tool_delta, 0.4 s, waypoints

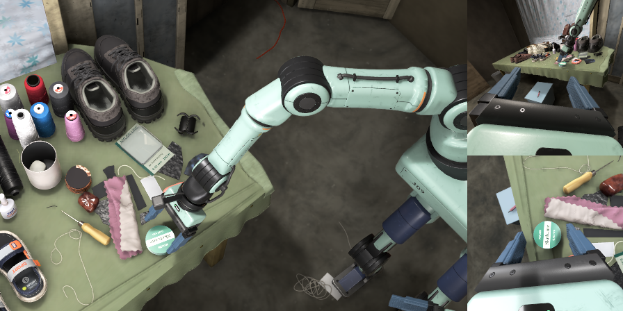R -24 1699 551, -45 84 -31, -57 0 82, 82. L 446 1524 320, -97 7 24, 25 43 87, 94. Camera 1763, 7 91 40, 100 -8 0

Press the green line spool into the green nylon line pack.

R487501536500500500500 L500500500
